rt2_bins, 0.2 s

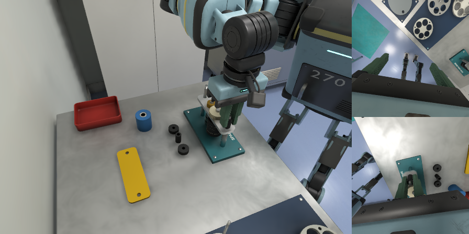R 469 -189 110, 0 1 -100, 86 -50 0, 15. L 483 130 216, 0 0 -100, 0 -100 0, 110. Base. Camera 837 -53 491, -55 -44 -71, -63 77 1

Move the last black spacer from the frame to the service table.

0 129 128 147 128 128 128 255 128 128 128 128 128 128 0 128 128 128
